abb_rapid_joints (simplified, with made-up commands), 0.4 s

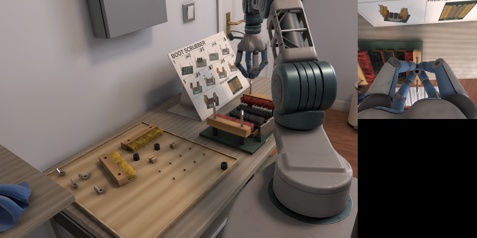R joints 61 -10 43 63 0 74 87, 447 -527 170, 0 0 -100, -74 -67 0, 14, tips 0 -18 156, 16 0 157, 0 15 157, -17 0 157. Torso joints 579. Base. Camera -45 499 584, 58 -67 -47, -78 -62 -8
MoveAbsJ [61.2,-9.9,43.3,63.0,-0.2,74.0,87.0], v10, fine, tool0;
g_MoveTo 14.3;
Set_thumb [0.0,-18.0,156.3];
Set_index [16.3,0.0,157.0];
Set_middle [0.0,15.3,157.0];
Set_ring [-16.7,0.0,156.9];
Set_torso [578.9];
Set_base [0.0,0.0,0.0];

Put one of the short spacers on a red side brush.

MoveAbsJ [61.1,-10.6,43.1,64.2,2.2,72.4,85.6], v20, fine, tool0;
g_MoveTo 0.0;
Set_thumb [0.0,-7.9,151.2];
Set_index [-0.7,-2.0,148.0];
Set_middle [0.0,-0.7,148.1];
Set_ring [0.3,-2.0,147.9];
